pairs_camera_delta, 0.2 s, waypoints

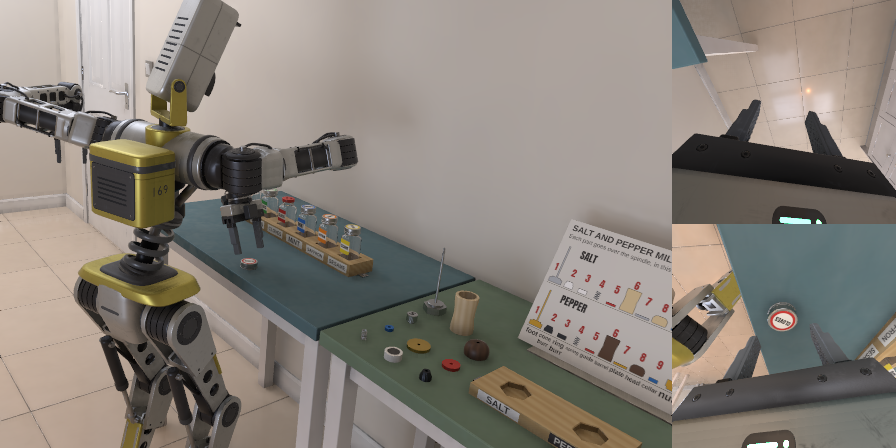R -235 62 1606, 17 98 10, 63 -18 75, 70. L -839 -206 1890, -10 94 32, -95 1 -31, 63. Base. Camera 644, 10 -94 -32

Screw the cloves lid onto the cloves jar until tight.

R: position x=+0 y=+1 z=+0 rotation rx=+0.0 ry=+0.2 rz=-0.1 | L: position x=+0 y=+0 z=+0 | base forward=+0 left=+0 turn_left=+0.0
